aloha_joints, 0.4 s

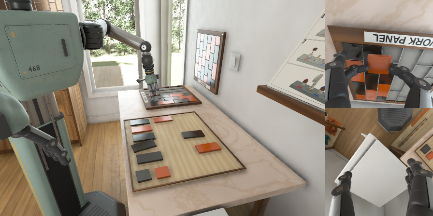R joints -36 135 44 116 -72 30 61, 469 -290 290, 0 0 -100, 0 100 0, 126, tips 0 -75 145, 23 74 147, 0 74 147, -23 74 147. L joints 81 132 -107 116 -58 -7 26, 143 630 56, 12 8 -99, -70 72 -3, 42, tips 0 31 130, 23 -79 145, 0 -29 131, -23 -78 145. Torso joints 790. Base. Camera 782 -355 520, -45 78 -44, 87 50 0
[1.421, 2.300, -1.862, 2.024, -1.021, -0.118, 0.454, 0.33, 0.000, 0.031, 0.130, 0.023, -0.079, 0.145, 0.000, -0.029, 0.131, -0.023, -0.078, 0.145, -0.627, 2.349, 0.760, 2.027, -1.248, 0.522, 1.057, 1.00, 0.000, -0.075, 0.145, 0.023, 0.074, 0.147, 0.000, 0.074, 0.147, -0.023, 0.074, 0.147, 0.790, 0.000, 0.000, 0.000]

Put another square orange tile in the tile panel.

[1.414, 2.313, -1.868, 2.010, -1.009, -0.108, 0.428, 0.22, 0.000, 0.020, 0.126, 0.023, -0.078, 0.145, 0.000, -0.011, 0.123, -0.023, -0.078, 0.145, -0.626, 2.349, 0.760, 2.027, -1.248, 0.522, 1.057, 1.00, 0.000, -0.075, 0.145, 0.023, 0.074, 0.147, 0.000, 0.074, 0.147, -0.023, 0.074, 0.147, 0.791, 0.000, 0.000, 0.000]
